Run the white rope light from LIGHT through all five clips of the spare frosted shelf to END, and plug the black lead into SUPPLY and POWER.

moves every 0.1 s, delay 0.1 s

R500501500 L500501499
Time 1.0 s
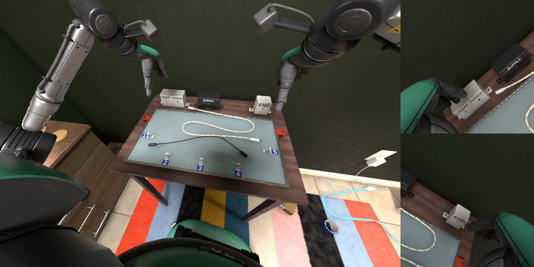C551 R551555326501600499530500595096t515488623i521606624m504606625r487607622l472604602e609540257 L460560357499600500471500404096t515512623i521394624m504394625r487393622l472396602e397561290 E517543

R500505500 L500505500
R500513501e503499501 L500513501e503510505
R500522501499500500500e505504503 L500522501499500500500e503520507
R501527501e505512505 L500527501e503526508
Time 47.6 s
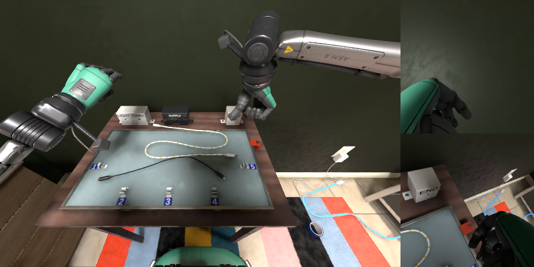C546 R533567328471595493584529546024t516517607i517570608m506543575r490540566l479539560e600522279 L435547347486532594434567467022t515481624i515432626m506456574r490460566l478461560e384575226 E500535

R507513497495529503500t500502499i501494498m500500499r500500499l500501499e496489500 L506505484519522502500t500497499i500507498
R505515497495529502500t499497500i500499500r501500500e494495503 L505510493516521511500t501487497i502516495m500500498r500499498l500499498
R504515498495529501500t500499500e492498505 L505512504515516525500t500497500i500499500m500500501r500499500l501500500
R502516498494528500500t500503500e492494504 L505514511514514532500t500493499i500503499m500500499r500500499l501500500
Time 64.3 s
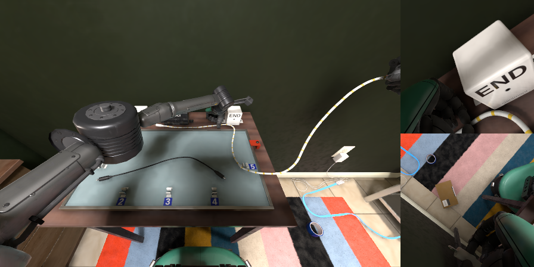C546 R619538333497567574502574433000t518536605i519557607m506545563r490543556l478541551e626524241 L520611369501599489511488401000t518461607i519446608m506457574r490460566l479461559e459547294 E500535

L494470495500501498500t503480486m500500497r500500497l501500497
L490465492500502496500i504517488m500500497r500500497l501500497
L486462489501503495500m500500497
L484460488500504495500m500500497r500500497l500500498
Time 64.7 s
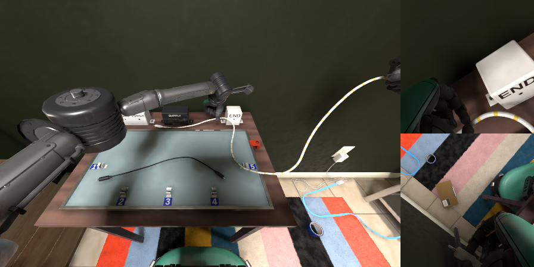C546 R619538333497567574502574433000t518536605i519557607m506545563r490543556l478541551e626524241 L518597367505599489508489401000t518461607i519446608m506457570r490460562l479461555e451542296 E500535

L483460487500504495500m500500497r500500497l500500498
L484460487500504495500m500500497l500500498
L487466488500503495500m500500497r500499498l500499498
L490474491500502496500m500500497r500499498
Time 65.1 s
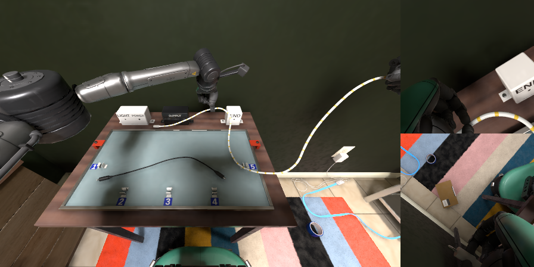C546 R619538333497567574502574433000t518536605i519557607m506545563r490543556l478541551e626524241 L511580362511599490502490401000t518461607i519446608m507456566r490460559l479461553e436535295 E500535

L494486495m500499498
L498497499499501500500m500499498r500499499l500499499
L500501500m500499499
Lr499499499l500499499
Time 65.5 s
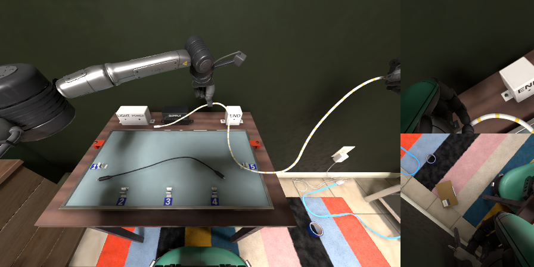C546 R619538333497567574502574433000t518536605i519557607m506545563r490543556l478541551e626524241 L509575360514599490500490401000t518461607i519446608m507456563r490459557l478459552e430532294 E500535

Lr499499499
hold
Lr500498499l500499500
hold
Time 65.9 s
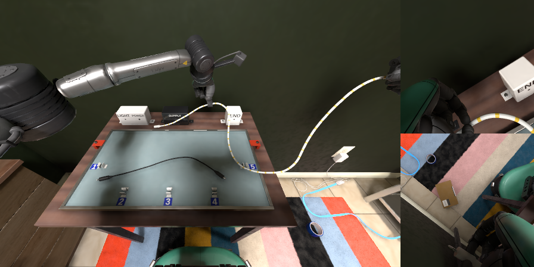C546 R619538333497567574502574433000t518536605i519557607m506545563r490543556l478541551e626524241 L509575360514598489500489401000t518461607i519446608m507455563r490458556l478459551e430532295 E500535

L499500500
L493492499
L486482498499500499500
L480471497498500499500
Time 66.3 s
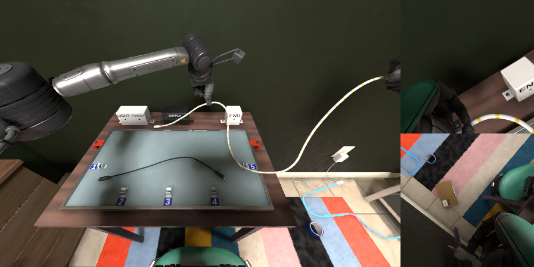C546 R619538333497567574502574433000t518536605i519557607m506545563r490543556l478541551e625524241 L508572360514598489500489401000t518461607i519446608m507455563r490457556l478458551e429532294 E500535

L476465496497500499500
L474462496496500499500
L473463497496500499500
L473462497497500499500
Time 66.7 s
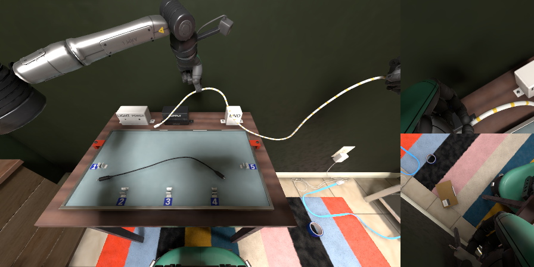C546 R619538333497567574502574433000t518536606i519557607m506545563r490543556l478541551e626524241 L498557358516598485500485401000t518461607i519446608m507455563r490457556l478458551e423526292 E500535

L473463496497500500500
L474465493497500500500
L475468490496499499500
L477475487
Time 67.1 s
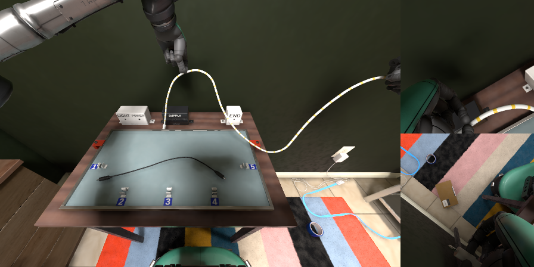C546 R619538333497567574502574433000t518536606i519557607m506545563r490543556l478541551e626524241 L487542356517597481500481402000t518461607i519446608m507455563r490457556l478458551e417521289 E500535

L479481483497499500500
L482488481497499500500
L484491480497499500500
L485494480498499501500
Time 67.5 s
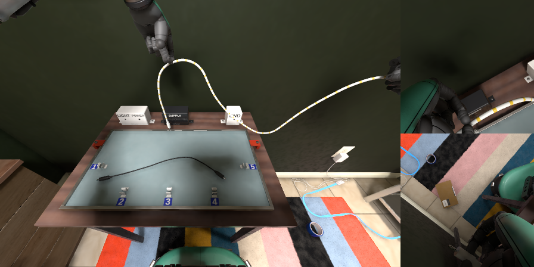C546 R619538333497567574502574433000t518536606i519557607m506545563r490543556l478541551e626524241 L478534348518596478502477403000t518461607i519446608m507455563r490457556l478458551e411518285 E500535

L486494480498499501500
L488495483498499500500
L491497487498499500500
L495499492
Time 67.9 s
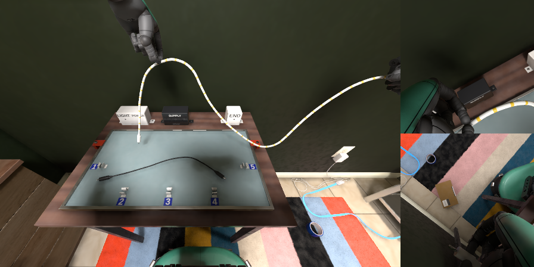C546 R619538333497567574502574433000t518536606i519557607m506545563r490543556l478541551e626524241 L473531341518595476503475403000t518461607i519446608m507455563r490457556l478458551e405518281 E500535

hold
hold
hold
hold
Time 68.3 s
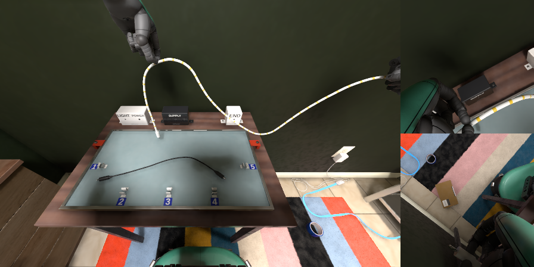C546 R619538333497567574502574433000t518536606i519557607m506545563r490543556l478541551e626524241 L472531339518595475503474404000t518461607i519446608m507455563r490457556l478458551e403518280 E500535

hold
hold
hold
hold
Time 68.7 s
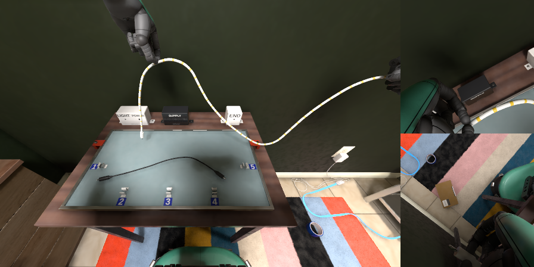C546 R619538333497567574502574433000t518536606i519557607m506545563r490543556l478541551e626524241 L472531339518595475503474404000t518461607i519446608m507455563r490457556l478458551e403518280 E500535

hold
hold
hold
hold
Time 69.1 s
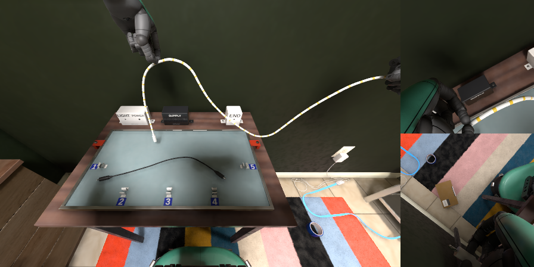C546 R619538333497567574502574433000t518536606i519557607m506545563r490543556l478541551e626524241 L472531339518595475503474404000t518461607i519446608m507455563r490457556l478458551e403518280 E500535

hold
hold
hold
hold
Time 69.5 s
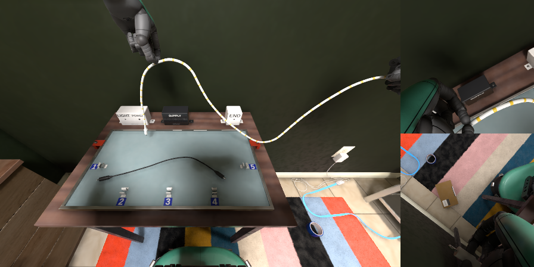C546 R619538333497567574502574433000t518536606i519557607m506545563r490543556l478541551e626524241 L472531339518595475503474404000t518461607i519446608m507455563r490457556l478458551e403518280 E500535

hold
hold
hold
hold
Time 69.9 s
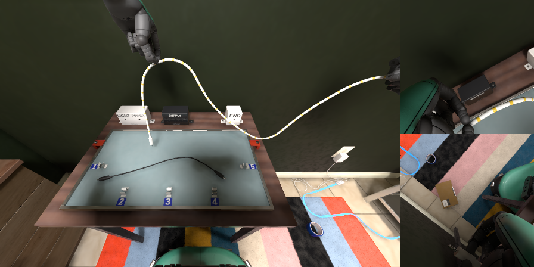C546 R619538333497567574502574433000t518536606i519557607m506545563r490543556l478541551e626524241 L472531339518595475503474404000t518461607i519446608m507455563r490457556l478458551e403518280 E500535

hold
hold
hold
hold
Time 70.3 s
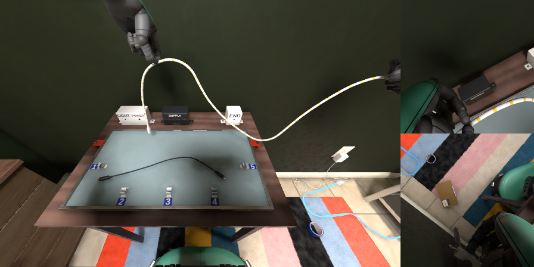C546 R619538333497567574502574433000t518536606i519557607m506545563r490543556l478541551e626524241 L472531339518595475503474404000t518461607i519446608m507455563r490457556l478458551e403518280 E500535

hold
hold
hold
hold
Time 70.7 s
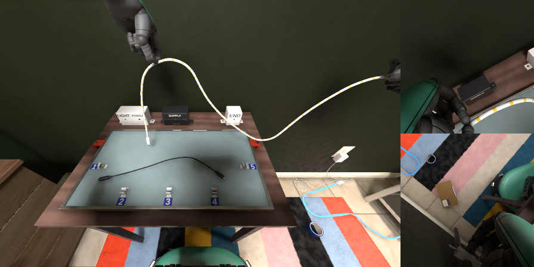C546 R619538333497567574502574433000t518536606i519557607m506545563r490543556l478541551e626524241 L472531339518595475503474404000t518461607i519446608m507455563r490457556l478458551e403518280 E500535

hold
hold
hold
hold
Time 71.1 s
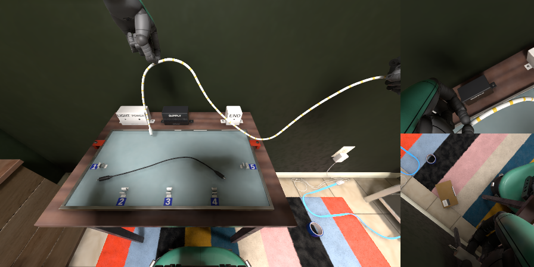C546 R619538333497567574502574433000t518536606i519557607m506545563r490543556l478541551e626524241 L472531339518595475503474404000t518461607i519446608m507455563r490457556l478458551e403518280 E500535

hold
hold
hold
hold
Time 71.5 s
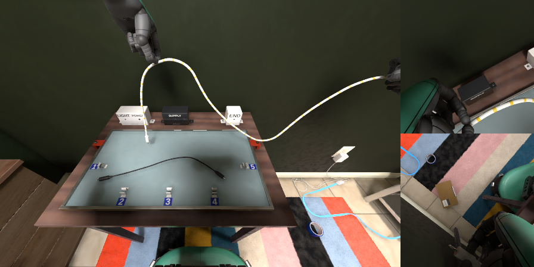C546 R619538333497567574502574433000t518536606i519557607m506545563r490543556l478541551e626524241 L472531339518595475503474404000t518461607i519446608m507455563r490457556l478458551e403518280 E500535

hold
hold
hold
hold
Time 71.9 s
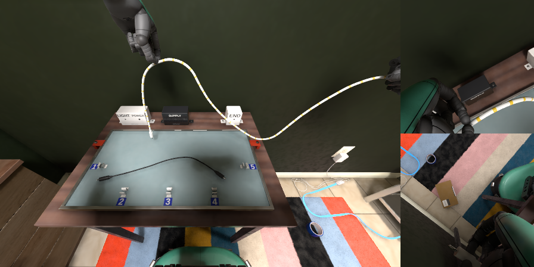C546 R619538333497567574502574433000t518536606i519557607m506545563r490543556l478541551e626524241 L472531339518595475503474404000t518461607i519446608m507455563r490457556l478458551e403518280 E500535

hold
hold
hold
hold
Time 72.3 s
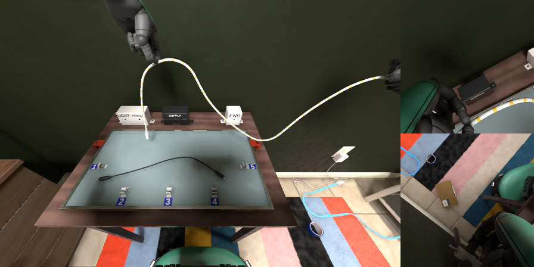C546 R619538333497567574502574433000t518536606i519557607m506545563r490543556l478541551e626524241 L472531339518595475503474404000t518461607i519446608m507455563r490457556l478458551e403518280 E500535

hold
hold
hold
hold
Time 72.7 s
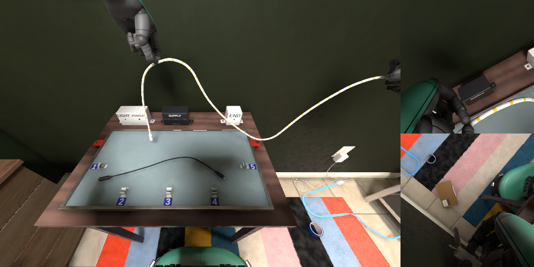C546 R619538333497567574502574433000t518536606i519557607m506545563r490543556l478541551e626524241 L472531339518595475503474404000t518461607i519446608m507455563r490457556l478458551e403518280 E500535

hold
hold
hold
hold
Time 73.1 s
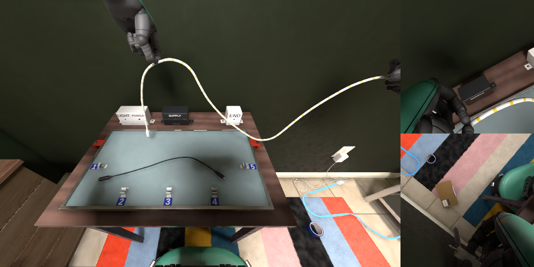C546 R619538333497567574502574433000t518536606i519557607m506545563r490543556l478541551e626524241 L472531339518595475503474404000t518461607i519446608m507455563r490457556l478458551e403518280 E500535

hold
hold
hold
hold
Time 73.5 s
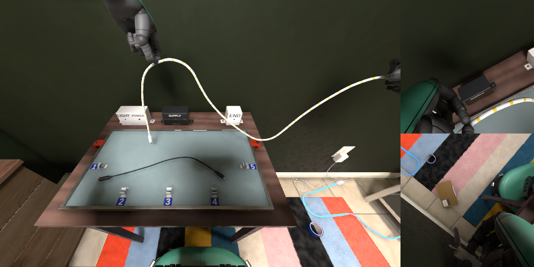C546 R619538333497567574502574433000t518536606i519557607m506545563r490543556l478541551e626524241 L472531339518595475503474404000t518461607i519446608m507455563r490457556l478458551e403518280 E500535

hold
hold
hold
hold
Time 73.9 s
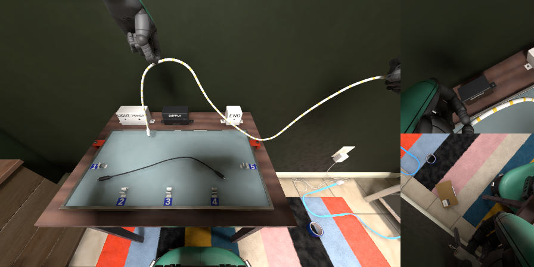C546 R619538333497567574502574433000t518536606i519557607m506545563r490543556l478541551e626524241 L472531339518595475503474404000t518461607i519446608m507455563r490457556l478458551e403518280 E500535

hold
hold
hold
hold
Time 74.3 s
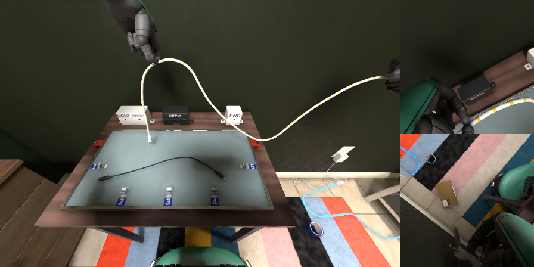C546 R619538333497567574502574433000t518536606i519557607m506545563r490543556l478541551e626524241 L472531339518595475503474404000t518461607i519446608m507455563r490457556l478458551e403518280 E500535

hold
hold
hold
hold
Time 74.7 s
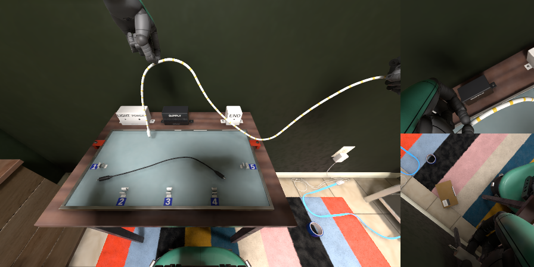C546 R619538333497567574502574433000t518536606i519557607m506545563r490543556l478541551e626524241 L472531339518595475503474404000t518461607i519446608m507455563r490457556l478458551e403518280 E500535

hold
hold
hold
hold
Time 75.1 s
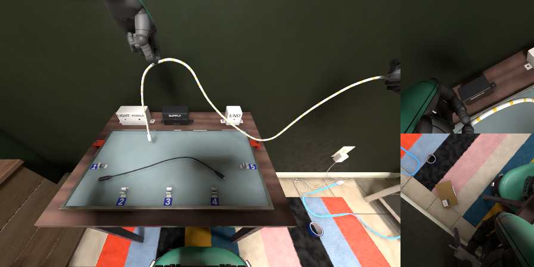C546 R619538333497567574502574433000t518536606i519557607m506545563r490543556l478541551e626524241 L472531339518595475503474404000t518461607i519446608m507455563r490457556l478458551e403518280 E500535

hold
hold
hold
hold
